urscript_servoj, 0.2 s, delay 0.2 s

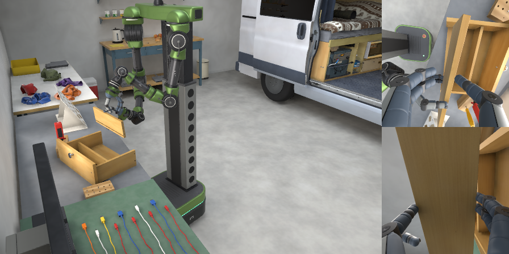R joints -48 -19 82 -141 -81 -43, 442 -81 238, 100 -4 -4, -4 4 -100, 103, tips 0 -58 145, 12 61 146, -12 61 146. L joints -36 4 127 -24 -95 -152, 438 19 331, 2 0 -100, 100 4 2, 35, tips 0 27 145, 12 -26 146, -12 -26 146. Torso joints 750. Base. Camera 1326 1597 1045, -63 -64 -43, -71 70 -1
servoj([-0.8440, -0.3293, 1.4332, -2.4536, -1.4114, -0.7496]) # right
rq_move(48) # right
set_thumb([0.000, -0.058, 0.145]) # right
set_index([0.012, 0.061, 0.146]) # right
set_middle([-0.012, 0.061, 0.146]) # right
servoj([-0.6264, 0.0655, 2.2120, -0.4162, -1.6628, -2.6505]) # left
rq_move(184) # left
set_thumb([0.000, 0.027, 0.145]) # left
set_index([0.012, -0.026, 0.146]) # left
set_middle([-0.012, -0.026, 0.146]) # left
set_torso([0.750])
set_base([0.000, 0.000, 0.0000])

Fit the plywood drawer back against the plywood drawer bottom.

servoj([-0.9181, -0.2998, 1.3978, -2.5116, -1.4463, -0.7676]) # right
rq_move(77) # right
set_thumb([0.000, -0.004, 0.136]) # right
set_index([0.012, 0.015, 0.142]) # right
set_middle([-0.012, 0.015, 0.143]) # right
servoj([-0.6269, 0.0646, 2.2127, -0.4165, -1.6622, -2.6499]) # left
rq_move(183) # left
